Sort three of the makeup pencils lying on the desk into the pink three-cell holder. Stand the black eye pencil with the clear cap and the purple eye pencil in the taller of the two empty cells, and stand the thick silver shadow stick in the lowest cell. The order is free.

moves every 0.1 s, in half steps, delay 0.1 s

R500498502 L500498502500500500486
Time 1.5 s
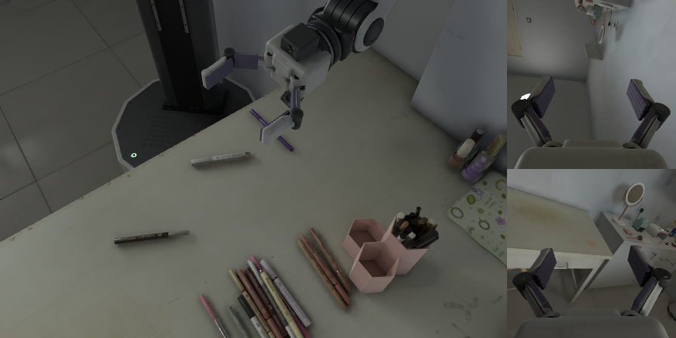C556 R331590358527507404414456473096e287518439 L486590329425507434567514427096e555524404

L492508498500502498500
L481524494501506494472
L464546486504516480500
L449564480508530465486
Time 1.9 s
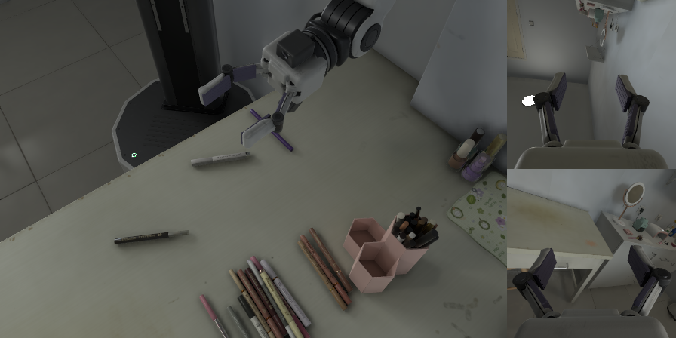C556 R331590358527507404414456473096e287518439 L483595328423512437564512424068e549522398

L440576476512540454500
L436582475514546448483
L436586475515548444500
L435588477513548441483
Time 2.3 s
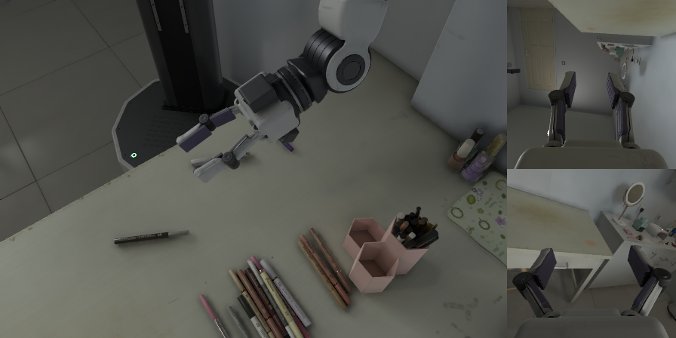C556 R331590358527507404414456473096e287518439 L471611323417543464541501409040e525520382

L441584479512544445500
L447578480511540453500
L459566483508528465500
L468552487505516479500
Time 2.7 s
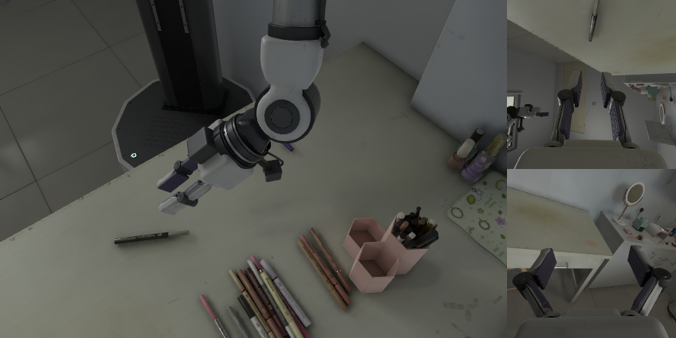C556 R331590358527507404414457473096e287518439 L460626318429569489514500401027e502525372

L481532492
L492514498500502498500
L500502502
hold
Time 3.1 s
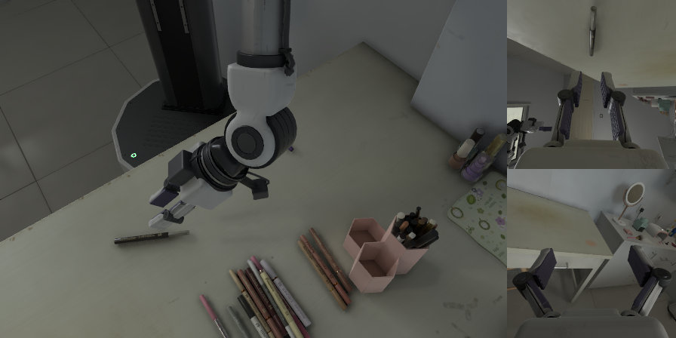C556 R331590358527507404414456473096e287518439 L458631317431572493511501401027e497529370

hold
hold
hold
L503496503
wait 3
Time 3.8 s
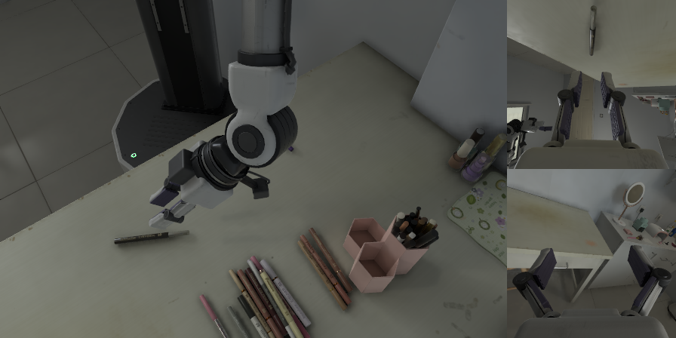C556 R331590358527507404414456473096e287518439 L458630317431572492511500401027e498529370

L504526501
L506552501
L505568503
L503564503
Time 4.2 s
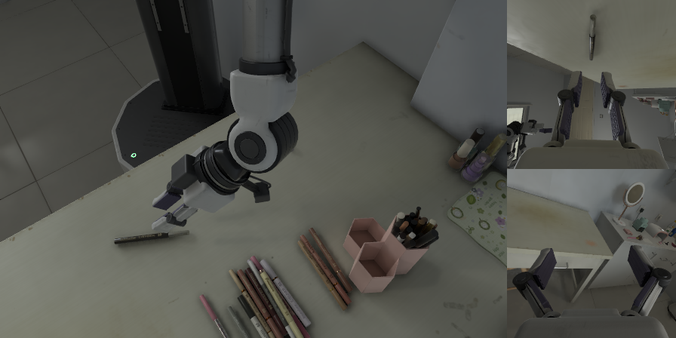C556 R331590358527507404414456473096e287518439 L458637317431572493511501401027e497535368

L502554502498500500500
L502544502
L502532502
L502522502
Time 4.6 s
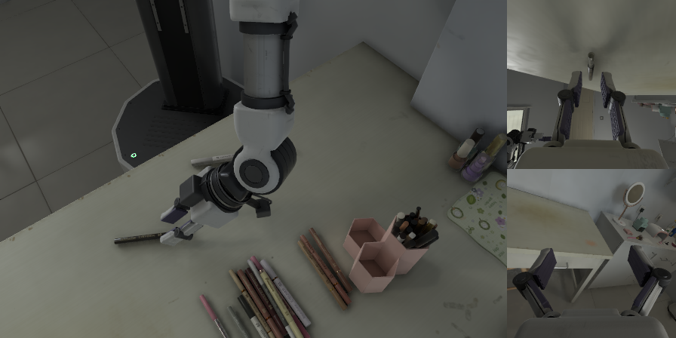C556 R331590358527507404414456473096e287518439 L459647317431572492511500401027e496544366

L500510502
hold
hold
hold
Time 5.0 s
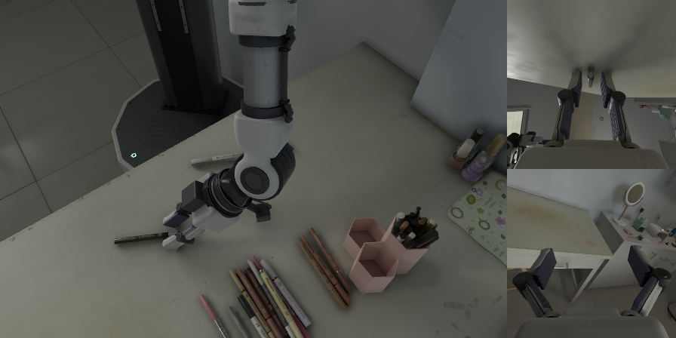C556 R331590358527507404414456473096e287518439 L459650317431572492511500401027e496545366

L502500502500500500473
hold
hold
hold
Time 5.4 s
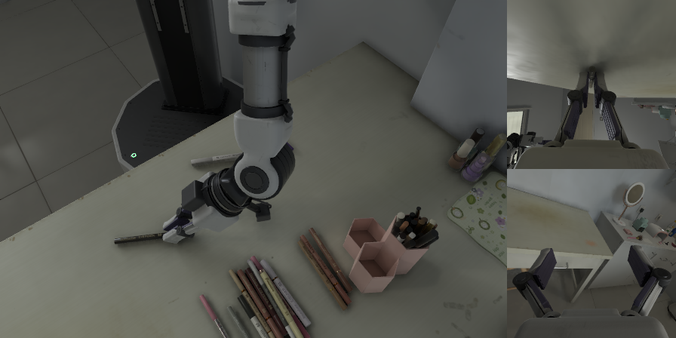C556 R331590358527507404414456473096e287518439 L459650317431572492511500401007e496545366

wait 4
R502494502 L502494500
R502482502e504482493 L502482502e498490500
R502464502e504466493 L500464502e498472500
R501446504e503452497 L500448502e498456500
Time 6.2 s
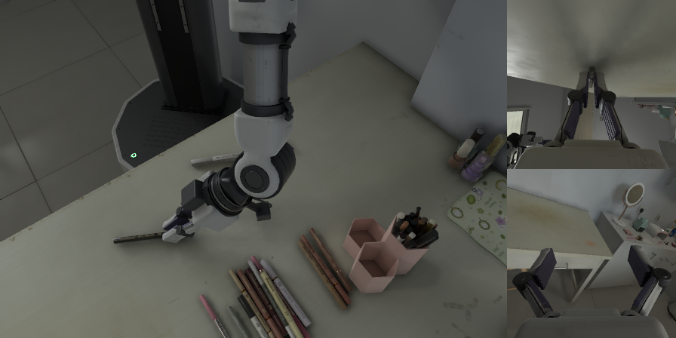C556 R331587358527507404414456473096e287515439 L459646317431572492511500401007e496542366

R501440504e502446500 L502442502e500452500
R501444504e503446497 L502444502e500452500
R502448502e506448491 L502448502e498456500
R502450502e506450491 L500450500e498458500
